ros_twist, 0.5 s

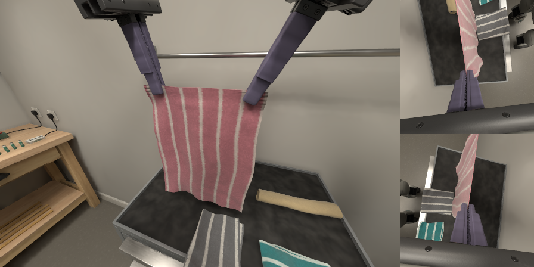R 408 -3 1350, 22 35 -91, 98 -8 20, 2. L 423 189 1353, 19 -16 -97, -98 8 -20, 2. Base. Head 15 28. Camera 158 24 1400, 85 23 -47, 26 -97 0

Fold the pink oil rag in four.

right_twist: {linear: {x: 0.048, y: -0.004, z: -0.054}, angular: {x: 0.00, y: -0.08, z: 0.00}}
right_gripper: {position: 0.003}
left_twist: {linear: {x: 0.047, y: -0.002, z: -0.054}, angular: {x: 0.00, y: -0.08, z: 0.00}}
left_gripper: {position: 0.003}
cmd_vel: {linear: {x: 0.000, y: 0.000}, angular: {z: 0.000}}
head: {pan: 0.00, tilt: 0.00}
